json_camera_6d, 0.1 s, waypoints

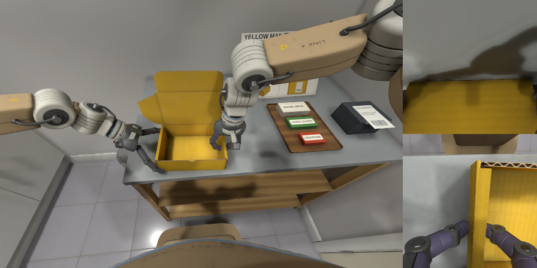R 77 49 543, -5 61 79, -100 -1 -5, 3, tips 0 -7 144, 0 13 144. L -133 57 547, 71 42 57, -3 -78 62, 126, tips 0 79 143, 0 -79 142. Base. Head -5 52. Camera 1302, 0 -62 -79
{"right": {"position": [0.077, 0.049, 0.543], "rotation": [0.021, 0.789, -0.614, -0.998, -0.015, -0.053], "gripper": 0.003, "thumb": [0.000, -0.007, 0.144], "index": [0.000, 0.013, 0.144]}, "left": {"position": [-0.133, 0.057, 0.547], "rotation": [-0.708, 0.456, 0.540, -0.032, -0.784, 0.620], "gripper": 0.126, "thumb": [0.000, 0.079, 0.143], "index": [0.000, -0.079, 0.142]}, "base": [0.000, 0.000, 0.000], "head": [-0.079, 0.901]}

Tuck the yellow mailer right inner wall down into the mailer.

{"right": {"position": [0.074, 0.049, 0.544], "rotation": [0.023, 0.788, -0.615, -0.998, -0.017, -0.059], "gripper": 0.013, "thumb": [0.000, -0.013, 0.144], "index": [0.000, 0.018, 0.144]}, "left": {"position": [-0.130, 0.057, 0.547], "rotation": [-0.705, 0.466, 0.534, -0.043, -0.780, 0.624], "gripper": 0.126, "thumb": [0.000, 0.047, 0.151], "index": [0.000, -0.029, 0.150]}, "base": [0.000, 0.000, 0.000], "head": [-0.063, 0.898]}
